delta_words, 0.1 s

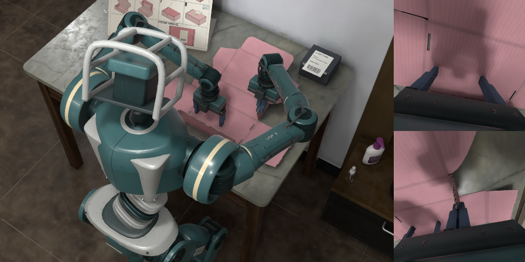R 205 1506 1160, -11 98 -17, 82 -1 -58, 2. L 23 1554 1166, 0 100 0, 82 0 -57, 95. Base. Camera 1569, -1 82 58, 100 1 0

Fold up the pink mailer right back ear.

R left 7 down 2 near 11 open 1 L left 1 down 9 away 1 tipleft 1 open 1 B500500500
